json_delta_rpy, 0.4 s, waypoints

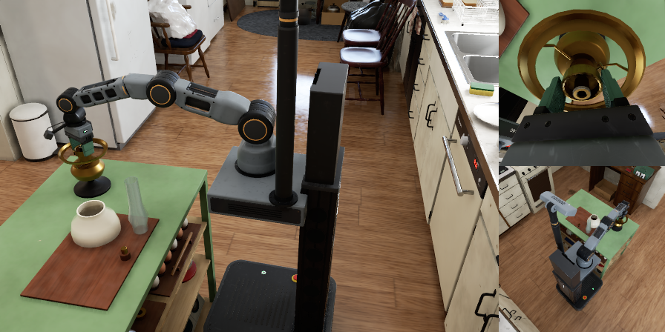R 687 64 172, -1 0 -100, 91 -41 0, 59. Base. Camera -249 1284 1017, 21 -81 -55, -97 -24 -2

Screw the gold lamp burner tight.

{"arm": {"position": {"x": 0.1, "y": 0.1, "z": -1.2}, "rotation": {"roll": -0.4, "pitch": 0.2, "yaw": -46.0}, "grip": 0.74}}
